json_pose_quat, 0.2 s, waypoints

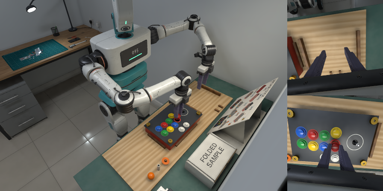R 460 16 917, 0 0 -100, 8 100 0, 23. L 423 341 920, 0 0 -100, 1 100 0, 60. Base. Camera 813 -588 1681, -54 51 -67, 72 70 -4
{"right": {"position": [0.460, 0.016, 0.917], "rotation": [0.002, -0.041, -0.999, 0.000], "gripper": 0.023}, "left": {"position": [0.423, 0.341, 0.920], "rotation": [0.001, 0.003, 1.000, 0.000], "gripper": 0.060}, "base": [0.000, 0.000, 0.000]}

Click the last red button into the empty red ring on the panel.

{"right": {"position": [0.461, 0.016, 0.904], "rotation": [0.002, -0.040, -0.999, 0.000], "gripper": 0.000}, "left": {"rotation": [0.001, 0.002, 1.000, 0.000]}}
